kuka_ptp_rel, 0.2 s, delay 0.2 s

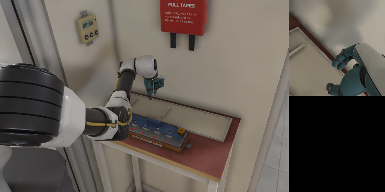R joints 41 7 60 0 -64 9, 650 -318 952, 0 0 -100, 98 -20 0, 36, tips 15 21 124, 23 72 126, 6 72 125, -10 40 66, -22 39 60. Torso joints 452. Base. Camera -244 -387 1525, 83 10 -54, 7 -100 -6

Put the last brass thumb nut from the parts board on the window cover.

PTP_REL {A1 -0.10, A2 0.06, A3 0.21, A4 0.09, A5 -0.08, A6 -0.01}
SET_base({forward 0.1, left 0.0, turn_left 4.22})
